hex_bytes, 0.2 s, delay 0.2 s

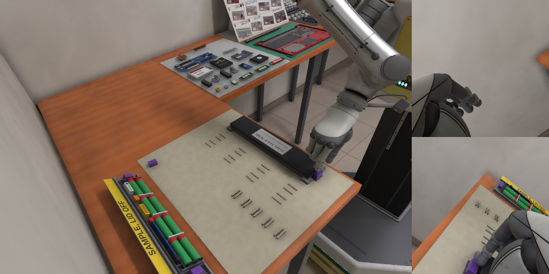R 253 493 437, -7 100 -5, -80 -8 -60, 18, tips 15 27 135, 16 75 135, 7 46 80, -11 43 71. L 340 224 60, 0 100 0, 79 0 61, 104, tips 9 10 133, 25 -112 135, 6 -113 135, -11 -113 131. Base. Camera 530, -6 65 75, 100 10 0

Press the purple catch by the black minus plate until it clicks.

7F17F383D800800800D41800800800800800800800800800800800800800800800800800800000800800800800800800800800800800800800800800800
